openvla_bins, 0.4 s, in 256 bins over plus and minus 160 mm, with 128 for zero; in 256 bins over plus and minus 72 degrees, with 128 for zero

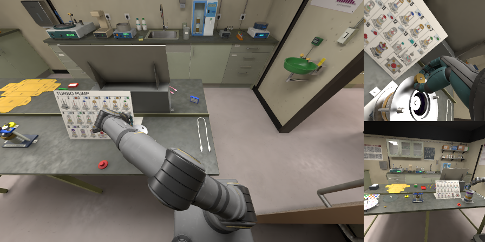R -266 28 618, 0 60 80, -7 -80 60, 24, tips 14 19 105, 20 56 106, 5 56 105. Base. Head 0 50. Camera 687, 0 -64 -77

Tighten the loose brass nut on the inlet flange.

128 128 128 128 128 128 14 130 152 118 126 118 124 127 118 123 128 128 128 128 128
